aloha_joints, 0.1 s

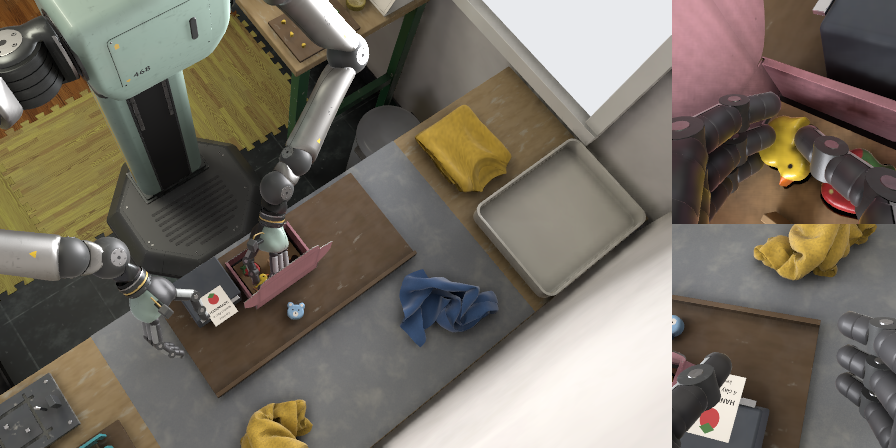R joints 107 68 -138 130 -14 -39 -162, 559 -248 212, 69 19 -70, 26 -96 0, 70, tips 0 -44 145, 23 43 147, 0 43 146, -23 43 147. L joints 27 33 -72 102 -5 -34 110, 524 -41 47, 55 -56 -63, -83 -45 -33, 12, tips 0 16 145, 23 -11 146, 0 -13 146, -23 -20 147. Torso joints 817. Base. Camera 837 -249 1484, -21 29 -93, 60 79 11
[0.472, 0.578, -1.262, 1.787, -0.079, -0.593, 1.921, 0.09, 0.000, 0.016, 0.145, 0.023, -0.011, 0.146, 0.000, -0.013, 0.146, -0.023, -0.020, 0.147, 1.867, 1.184, -2.411, 2.267, -0.250, -0.687, -2.833, 0.55, 0.000, -0.044, 0.145, 0.023, 0.043, 0.147, 0.000, 0.043, 0.146, -0.023, 0.043, 0.147, 0.817, 0.000, 0.000, 0.000]

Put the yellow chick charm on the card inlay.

[0.473, 0.578, -1.262, 1.787, -0.080, -0.593, 1.920, 0.00, 0.000, 0.013, 0.144, 0.023, -0.011, 0.146, 0.000, -0.013, 0.146, -0.023, -0.014, 0.145, 1.867, 1.183, -2.410, 2.267, -0.252, -0.687, -2.832, 0.56, 0.000, -0.045, 0.145, 0.023, 0.043, 0.147, 0.000, 0.043, 0.146, -0.023, 0.043, 0.147, 0.817, 0.000, 0.000, 0.000]
